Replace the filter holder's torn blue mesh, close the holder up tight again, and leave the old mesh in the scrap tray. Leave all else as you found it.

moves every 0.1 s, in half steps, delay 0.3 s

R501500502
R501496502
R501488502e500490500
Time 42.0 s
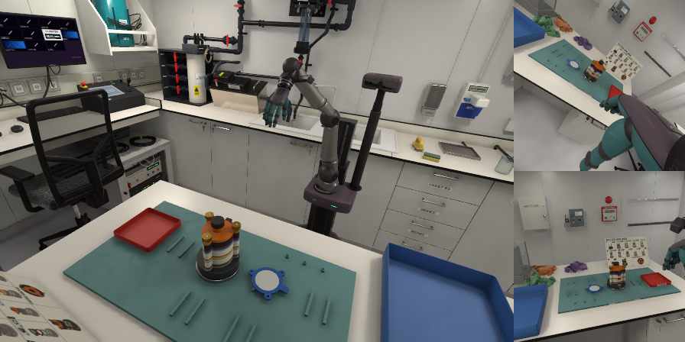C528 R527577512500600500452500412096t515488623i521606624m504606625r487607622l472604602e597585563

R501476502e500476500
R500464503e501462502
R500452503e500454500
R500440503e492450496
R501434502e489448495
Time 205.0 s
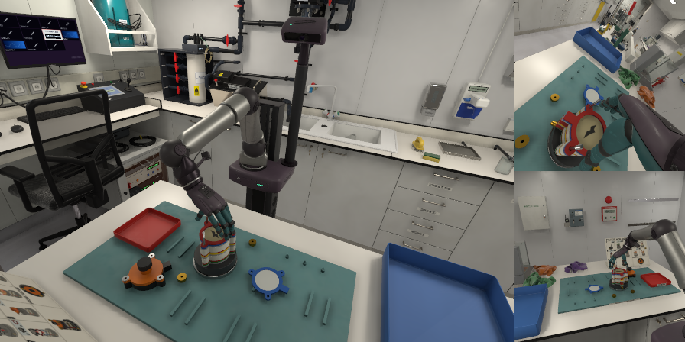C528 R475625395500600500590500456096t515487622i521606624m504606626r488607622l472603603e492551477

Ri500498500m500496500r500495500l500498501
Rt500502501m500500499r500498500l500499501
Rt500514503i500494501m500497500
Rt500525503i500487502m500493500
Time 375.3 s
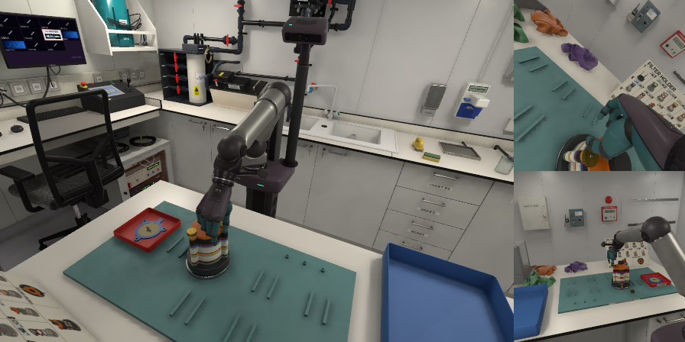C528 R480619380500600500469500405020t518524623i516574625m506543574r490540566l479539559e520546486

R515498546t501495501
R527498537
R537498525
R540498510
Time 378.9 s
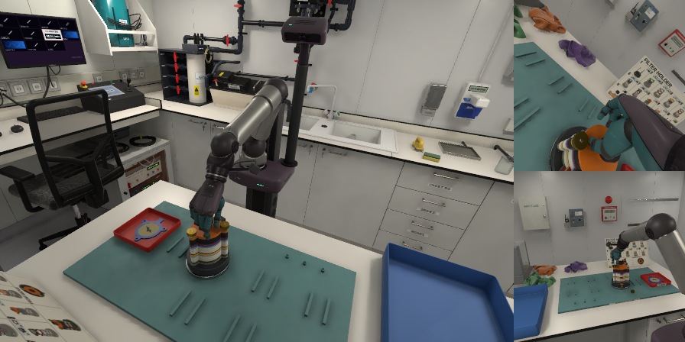C528 R476619386500600500469500405022t514522624i516574625m506543574r490540566l479539559e518543490

R536498488
R525498469
R512500459
R501500457t501502500
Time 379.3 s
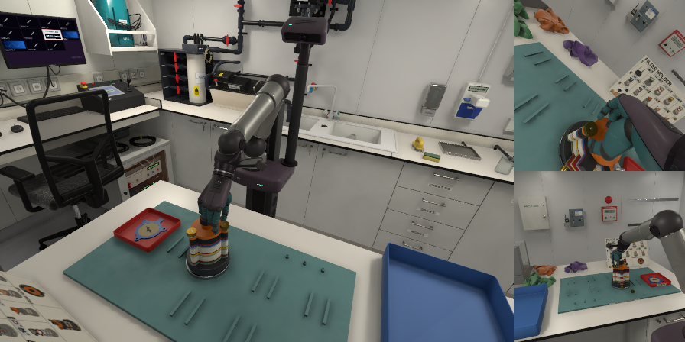C528 R481619390500600500469500405024t515519624i516574625m506543574r490540566l479539559e520540495

R487498460t501506500
R475498467t500511500
R460498479t498514499
R450498493t495514499
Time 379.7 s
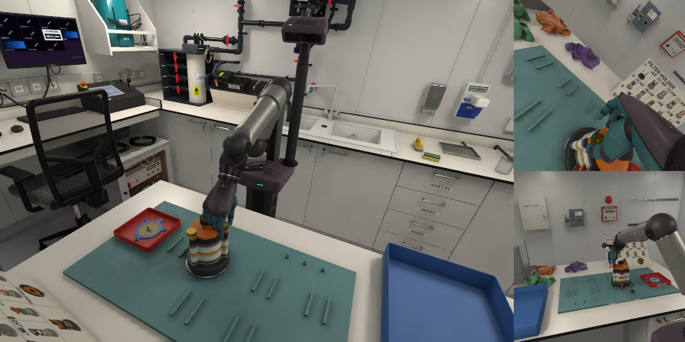C528 R484619385500600500469500405033t515510624i516574625m506543574r490540566l479539559e522543491

R450498515t492510499
R460498534t493504499
R482498548t498498500
R498498552t501495501e505480537
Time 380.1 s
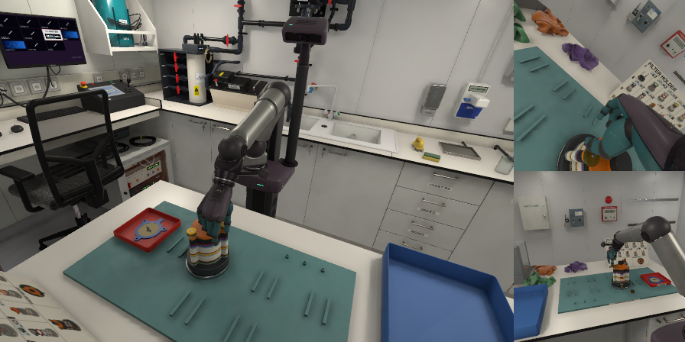C528 R480619380500600500469500405021t519522624i516574625m506543574r490540566l479539559e520546486

R515498546t502494501
R527498537
R534498523
R539498513
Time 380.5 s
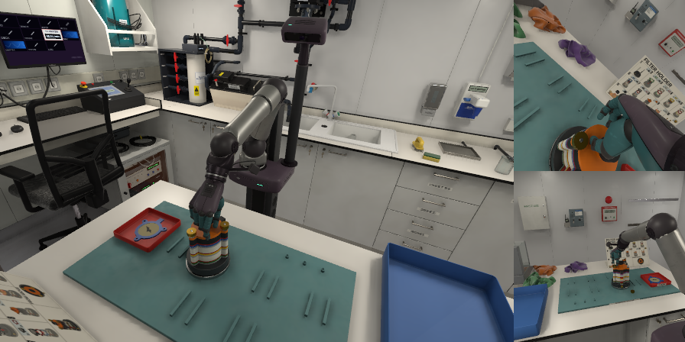C528 R476620386500600500469500405020t513523624i516574625m506543574r490540566l479539559e517543490

R528498507
R516498503
hold
hold
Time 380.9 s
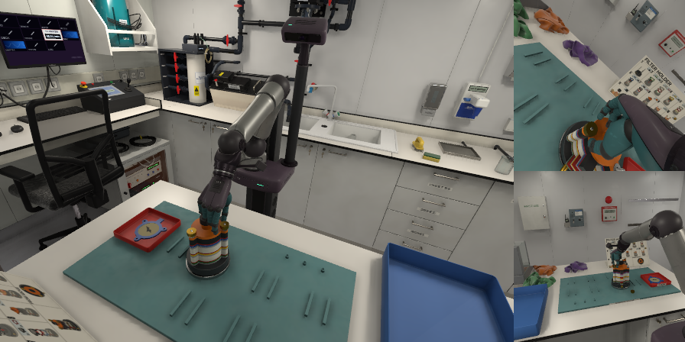C528 R481619390500600500469500405024t515520624i516574625m506543574r490540566l479539559e520541495

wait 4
R499496503
R499484503
R498466505
R495438515500506500500
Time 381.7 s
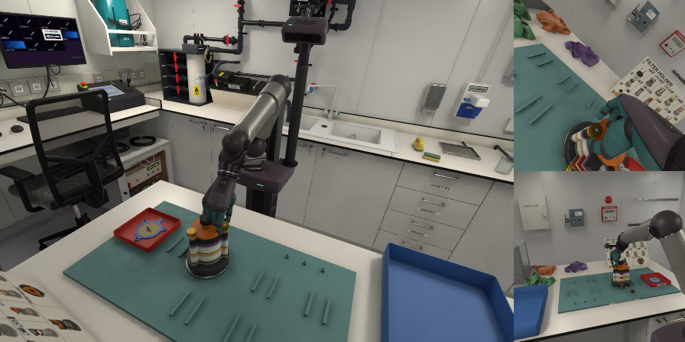C528 R483619390500600500469500405024t515520624i516574625m506543574r490540566l479539559e521541495

R491420533500516500500t500501500i499501501
R479436576500538500500t501500500i499500501
R468468619500562500500t500501500e548480587
R458498648500578500500i500498500e563488594
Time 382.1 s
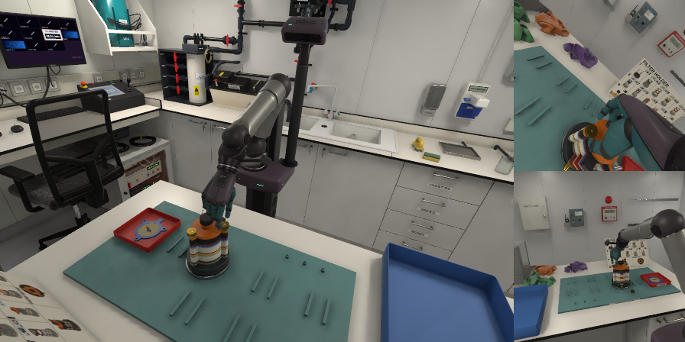C528 R483613391500600500468500405024t515520624i516574625m506543574r490540566l479539559e521540497

R456518655500582500500e574502583
R461556630500570500500
R472598596501550502500t500499500
R483634558503530501500
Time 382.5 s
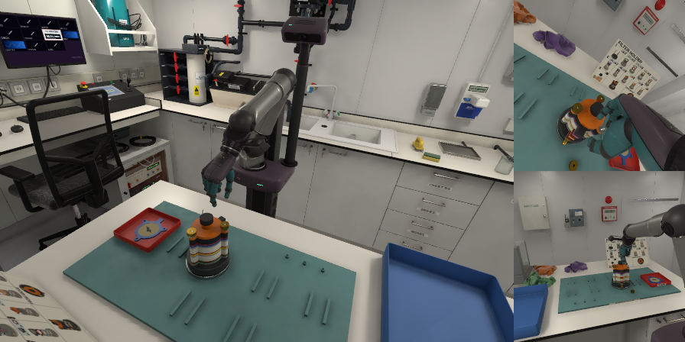C528 R478608409500600500438500421023t515521624i515574626m506543574r490540566l479539559e527536510

R490654530
R492656514
R496646508500502500500
R498614505
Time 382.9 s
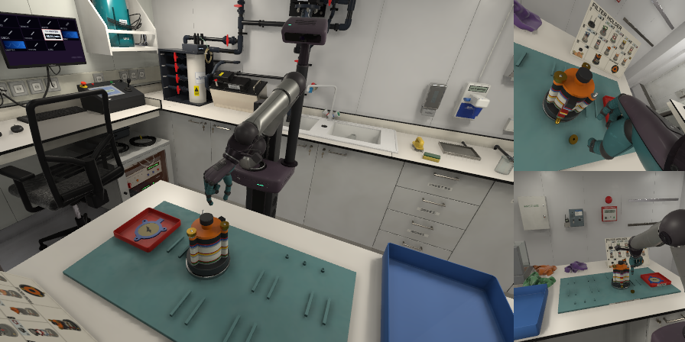C528 R474624424500600500419500441024t515520624i515574626m506543574r490540566l479539559e538540514

R500580504
R500542504
R499518503
hold
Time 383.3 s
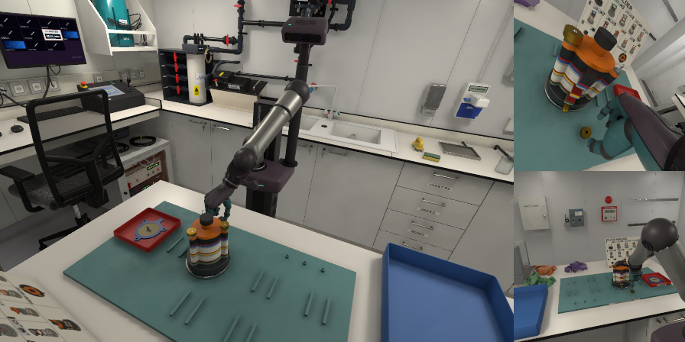C528 R474647425500600500418500442024t515520624i515574626m506543574r490540566l479539559e541545501

hold
hold
hold
hold
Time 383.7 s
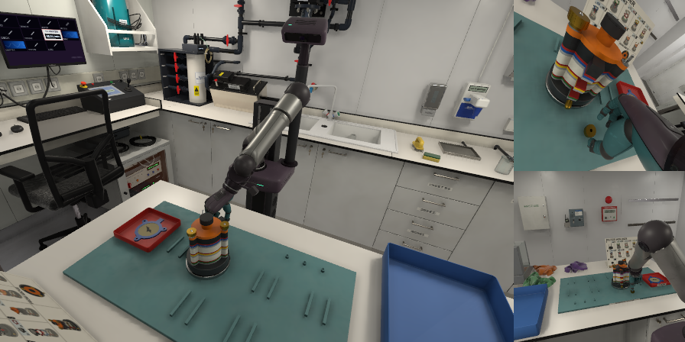C528 R474650425500600500418500442024t515520624i515574626m506543574r490540566l479539559e541547498

R500512504t500501500
R500526504i500498500
R500536504t500505499i500493499m500500499
R500536504t500505500m500501500
R500524504t500512500i500488500m500500501
R499512503i500496500m500500501
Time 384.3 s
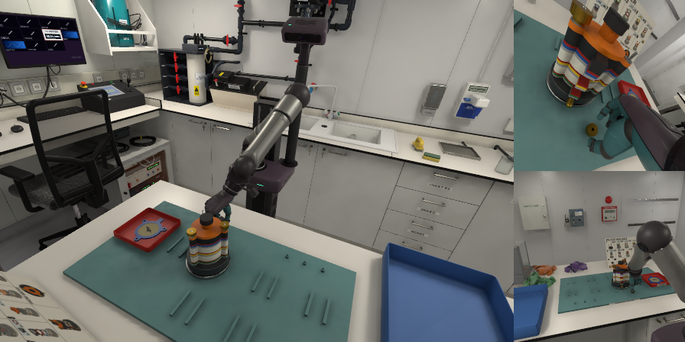C528 R474653425500600500418500442023t515521624i515573626m506543574r490540566l479539559e541547497

Rt500504500i500501500
Ri501495499
Rt501507497i502489497m500500497r500500498l500500499
Rt501512496i502484496r500500497l500500497
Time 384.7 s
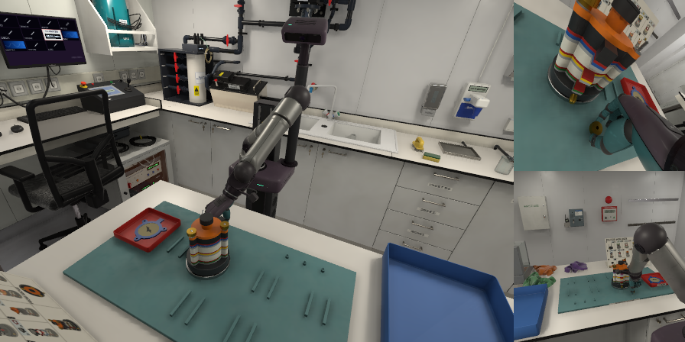C528 R474657425500600500418500442011t515529625i515566626m506543574r490540566l479539559e540549494

Rt502514496m500500497
Rm500500497r500500497l501500497
Rm500500497r500500497l501501498
Rm500500497l501501498
Rm500500497r500500497l500500498
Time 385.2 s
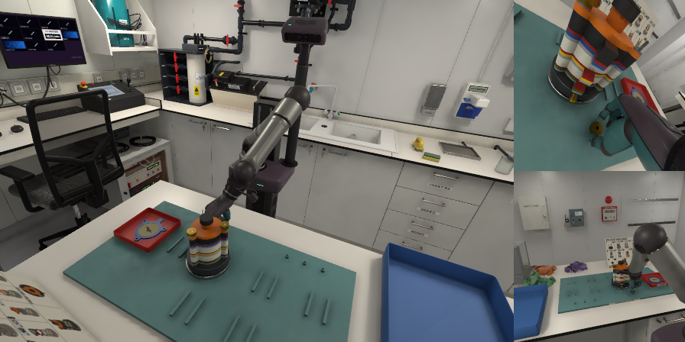C528 R474657425500600500418500442010t515529624i516564625m506543572r490540563l479539557e540549494

hold
Rm500500497r500501497l500500498
hold
Rm500500497r500501498l500501498
R499496503
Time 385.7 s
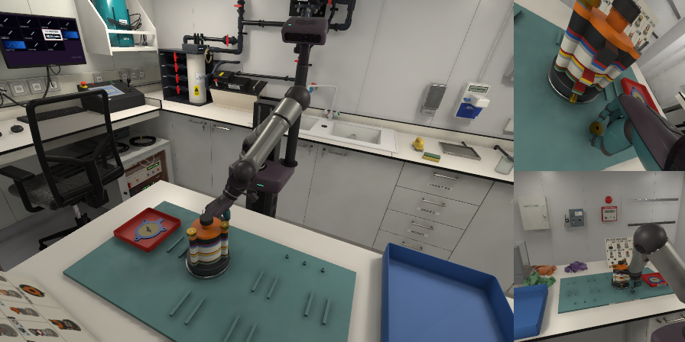C528 R474657425500600500418500442010t515529624i515564625m506544567r490540559l479540554e540549494

R499486503m500501498r499501499l500501499
R499468503
R499436503
R499404503r500501499
R501374502
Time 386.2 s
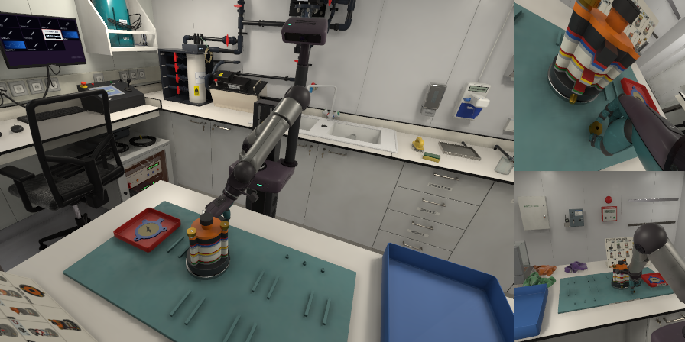C528 R474657425500600500418500442010t515529624i515564625m506544564r490541557l478541551e540549494

R499356503
R498346501
R493346494500494500500
R478364464500478500500
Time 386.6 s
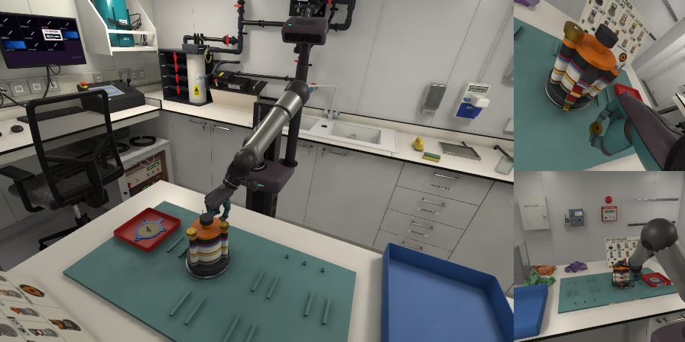C528 R474643425500600500418500442011t515529624i515564625m506545563r490542556l478541551e541545503

R459390432500460500500
R444420408500450500500e405478457
R442444402500446500500e413490439
R455472427498458501500
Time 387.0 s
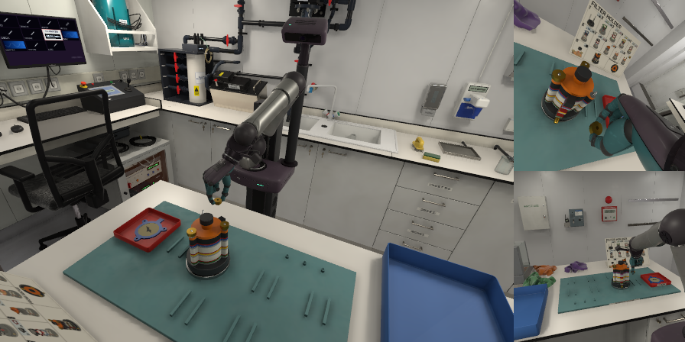C528 R473619423500600500421500439011t515529624i515564625m506545563r490543556l478541551e536539514

R472496455498474501500
R487508482
hold
hold
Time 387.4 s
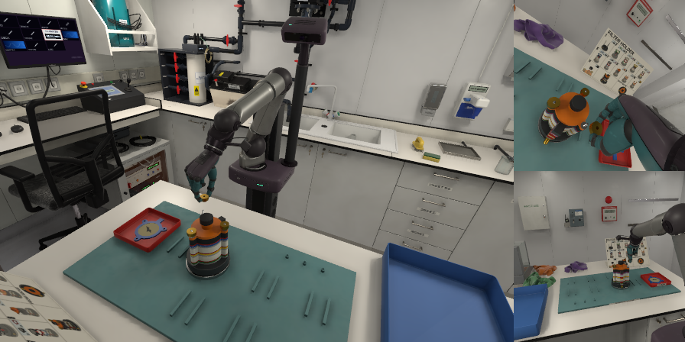C528 R464608408500600501440501420011t515529624i515564625m506545563r490543556l478541551e522536507

hold
hold
hold
hold
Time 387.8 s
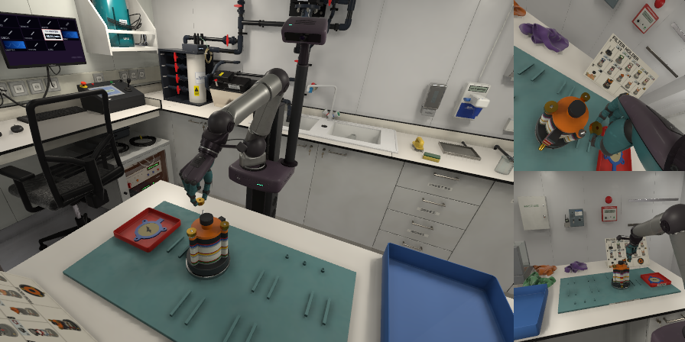C528 R463609406500600500444500417011t515529624i515564625m506545563r490543556l478541551e520536504

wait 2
R506508504
R510518505499498498500
R512526504
R510528503
R506528504
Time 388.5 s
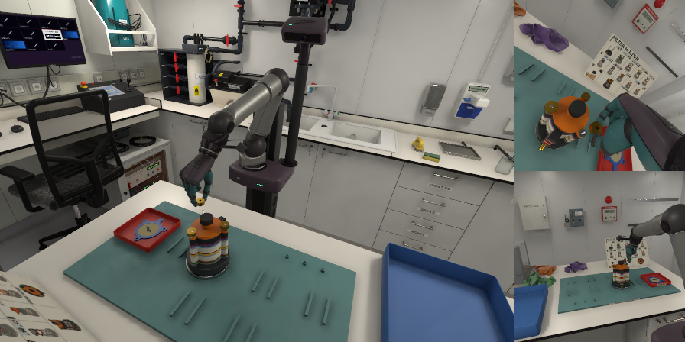C528 R463610406500600500444500417011t515529624i515564625m506545563r490543556l478541551e520536504

R501526504
R500522504
R499520503500504500500
R499514503500518500500
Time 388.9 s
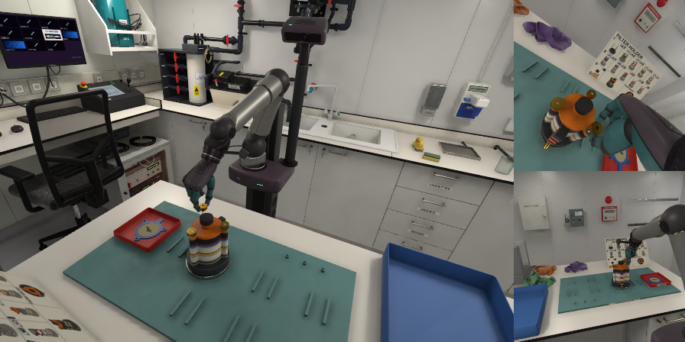C528 R465615406500600500445500416011t515529624i515564625m506545563r490543556l478541551e520537504

R499508503500534500500
R501502502500546500500
R501498504500552500500
R500500504500556500500
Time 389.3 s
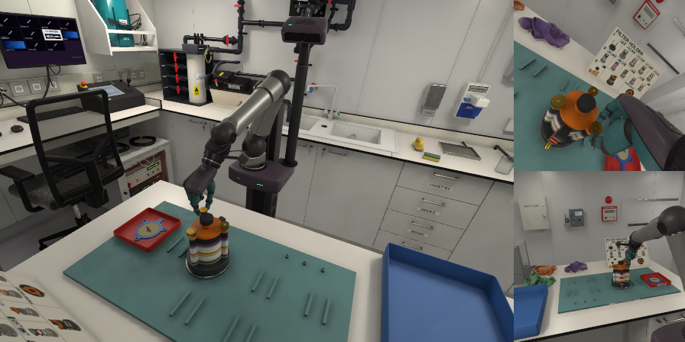C528 R465618406500600500441500419010t515529624i515564625m506545563r490543556l478541551e521537502

R500498504500556500500
R500500504500556500500
R500498504500556500500e559562452
R500500504500556500500
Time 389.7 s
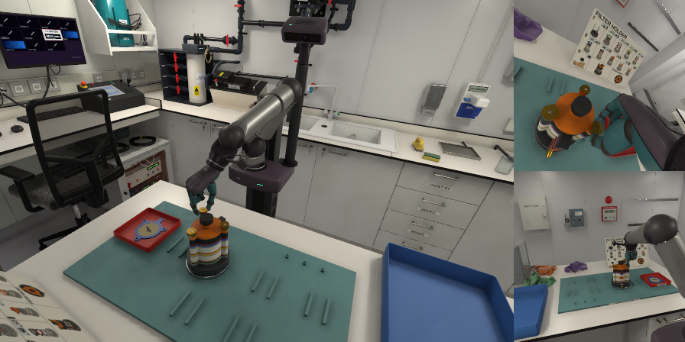C528 R465619406501600500420500440010t514529624i515564625m506545563r490543556l478541551e532543497

R500500504501552502500
R499500503500536500500
R499500503500520500500
hold
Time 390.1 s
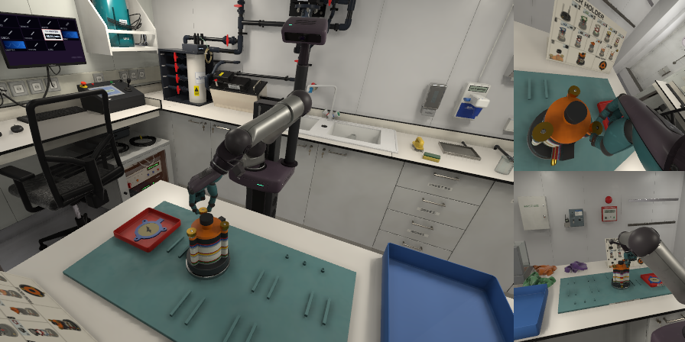C528 R465619406500600499405500468010t515529624i515564626m506545563r490543556l478541551e542552489

hold
hold
Rt501510498i501489497
Rt500503499i500496499
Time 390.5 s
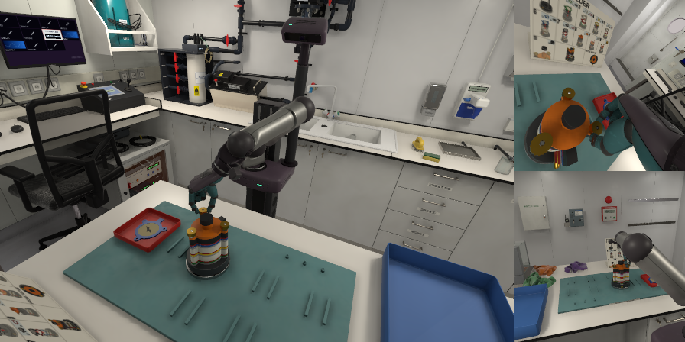C528 R465619406500600499402500480010t515529624i515564625m506545563r490543556l478541551e544557485

Rt500499500i500501500
Rt500497500i500503500
Rt500495500i500505500
Rt500492500i500508500m500501503r500500503l500500503
Rt500495500i500506500m500498507r500499504l500499503
Ri500503500m500499508r500498507l501498506
Rm500499507r500499504
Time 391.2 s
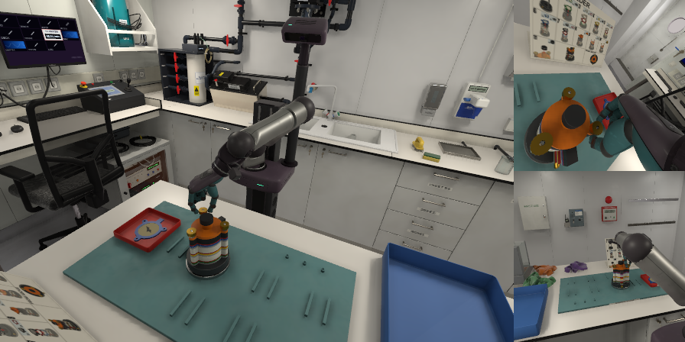C528 R465619406500600500402500480017t514525624i515568626m506545563r490543556l478541551e544557485

Rm500500505r500500504l500500503
Rm500500502r500500502l500500502
Rm500500502r500500502l500500502
Rt501499500i500501500r500500502
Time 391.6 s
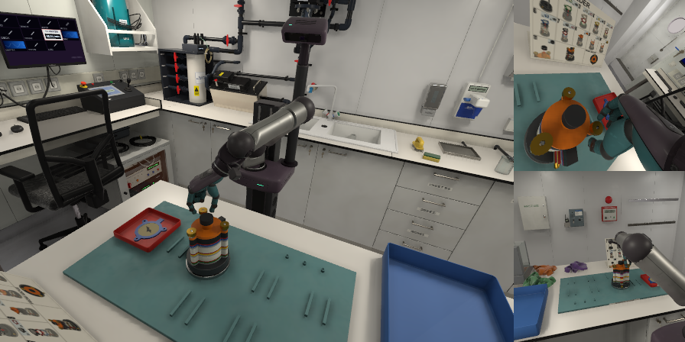C528 R465619406500600500402500480022t514521624i515573626m506543572r490541563l479539557e544557485

R496498501r500500501
R491500499502502499500i500501500r500499501
R481500488t500499500
R470500477
R463500475
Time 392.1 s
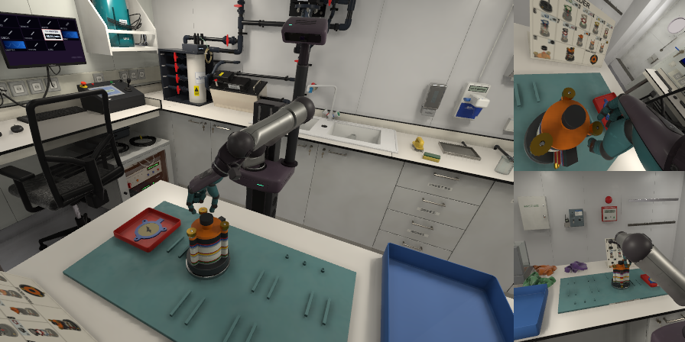C528 R465619406500600500402500480024t515520624i515574626m507543574r490541565l478539559e544557485

R459498481
R455498493t500505500
R453498507t500509500
R456498525t497511499
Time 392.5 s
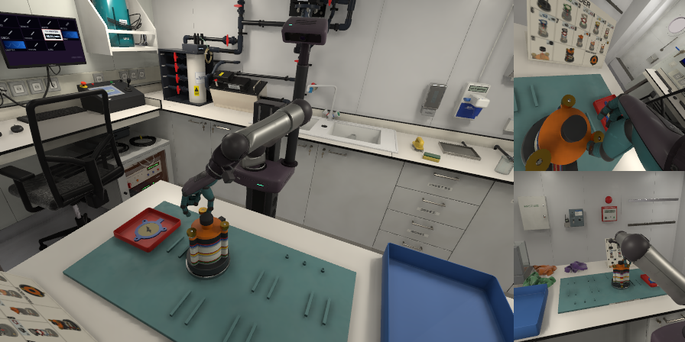C528 R461619402501600501402501481030t515513625i515574626m507543574r490540566l479539559e541559481

R465498539t494512499
R487498550t490508499
R511498551t493503499
R530498540t499497500
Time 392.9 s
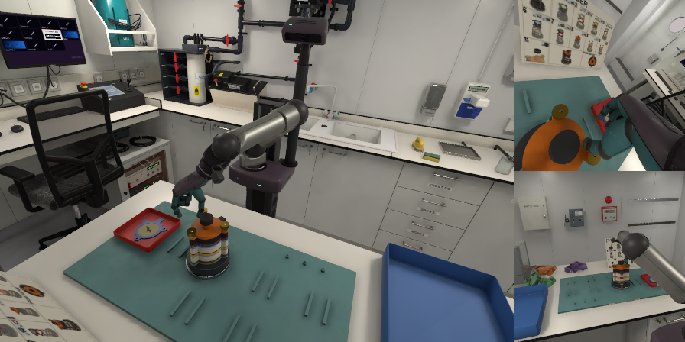C528 R454619402501600500402501481023t522520624i515574626m507543574r490540566l479539559e537559478

R540498528t501495501
R544498509t502495501
R544498496
R533500481
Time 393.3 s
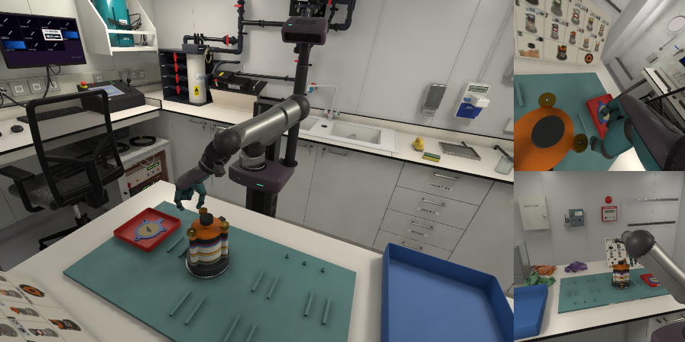C528 R456619410500600500402500481020t513523624i515574626m507543574r490540566l479539559e539555484

R523500470
R501500463
R484500463
R470498471
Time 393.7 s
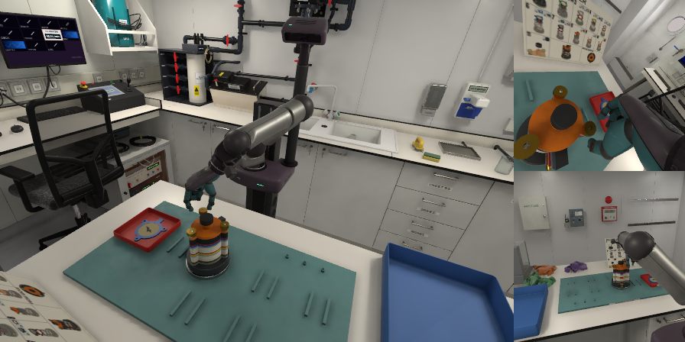C528 R463619408500600500402500481024t515520625i515574626m507543574r490540566l479539559e543556486

R460498479
R457498493
R453498507t501509499
R456498525t498512499e490496497
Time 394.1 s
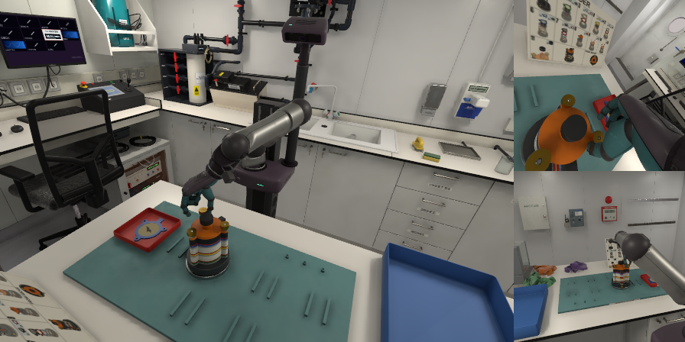C528 R461619402501600501402501481031t514513625i515574626m507543574r490540566l479539559e541558481

R463498539t495512499
R485498551t491508499
R511498551t493503499
R530498540t499497500
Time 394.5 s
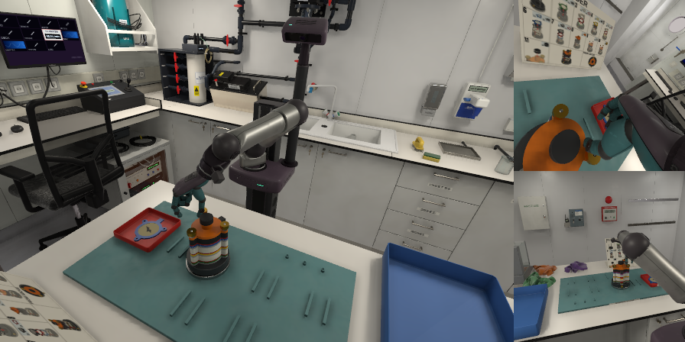C528 R454619402500600500402501481024t522520624i515574626m507543574r490540566l479539559e537558479

R540498528t501495501
R542500510
R544500496
R536500482
